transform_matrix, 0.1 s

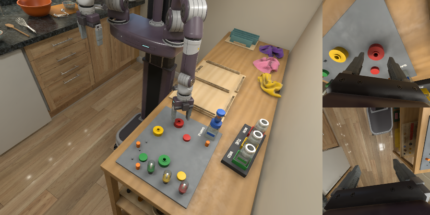R 326 -127 1196, 0 0 -100, 0 100 0, 94. L 275 388 922, 11 12 -99, -71 71 0, 68. Base. Camera 940 590 1641, -65 -31 -69, -52 85 10
right matrix: -1.000 0.000 -0.002 0.326 0.000 1.000 -0.001 -0.127 0.002 -0.001 -1.000 1.196; gripper: 0.094
left matrix: -0.696 -0.709 0.115 0.275 -0.699 0.706 0.117 0.388 -0.164 0.001 -0.987 0.922; gripper: 0.068
base: 0.000 0.000 0.000

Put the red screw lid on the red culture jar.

right matrix: -1.000 0.000 -0.003 0.326 0.000 1.000 -0.001 -0.127 0.003 -0.001 -1.000 1.196
left matrix: -0.696 -0.709 0.116 0.275 -0.699 0.705 0.118 0.386 -0.166 0.001 -0.986 0.909
